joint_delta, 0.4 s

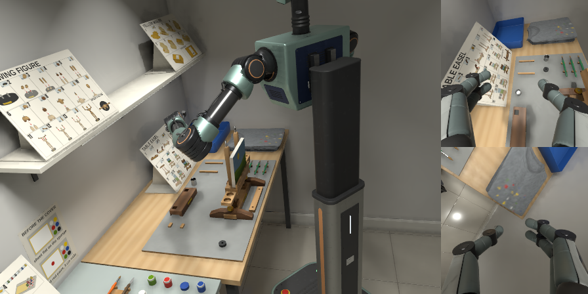R joints 17 6 114 -2 -106 8, 553 -289 361, 43 -13 -89, 88 -14 45, 36, tips 0 -27 146, 12 26 146, -12 26 146. L joints -13 55 111 74 -41 46, 523 328 331, 65 -45 -62, -69 -68 -24, 80, tips 0 49 145, 12 -48 147, -12 -48 147. Torso joints 931. Base. Camera -967 957 992, 80 -43 -42, -53 -84 -15

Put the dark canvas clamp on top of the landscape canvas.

R500500500500500500501t500500500i500500500m500501500 L562407411371295485501t500500500i500499500m500500500
